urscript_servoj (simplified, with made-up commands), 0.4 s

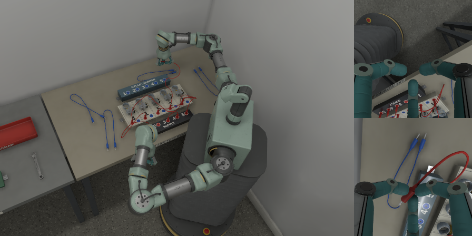R joints 92 74 -91 90 -139 120 40, 435 -551 130, -7 -16 -98, -42 90 -12, 10, tips 0 -16 132, 11 6 131, -10 6 131. L joints 91 42 -76 128 -125 125 78, 382 167 186, 0 0 -100, 81 58 0, 24, tips 0 20 133, 17 -10 132, -17 -10 133. Torso joints 380. Base. Camera 252 846 1540, 1 -58 -81, -98 -18 11
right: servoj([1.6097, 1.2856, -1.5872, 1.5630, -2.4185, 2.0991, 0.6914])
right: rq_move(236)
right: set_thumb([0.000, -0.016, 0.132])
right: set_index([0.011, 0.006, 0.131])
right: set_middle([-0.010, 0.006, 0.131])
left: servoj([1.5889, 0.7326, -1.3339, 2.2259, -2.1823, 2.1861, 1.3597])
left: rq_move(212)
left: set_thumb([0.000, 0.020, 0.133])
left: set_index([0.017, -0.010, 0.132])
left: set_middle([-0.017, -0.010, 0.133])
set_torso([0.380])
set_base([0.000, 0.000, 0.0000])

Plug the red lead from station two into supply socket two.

right: servoj([1.8808, 0.9754, -1.9658, 1.9183, -2.4975, 2.4085, 0.7051])
right: rq_move(255)
right: set_thumb([0.000, -0.010, 0.128])
right: set_index([0.010, 0.001, 0.129])
right: set_middle([-0.009, 0.001, 0.129])
left: servoj([1.5939, 0.7315, -1.3318, 2.2247, -2.1786, 2.1893, 1.3586])
left: set_index([0.017, -0.010, 0.133])
left: set_middle([-0.018, -0.010, 0.133])
set_torso([0.378])
set_base([0.000, 0.000, 0.0002])
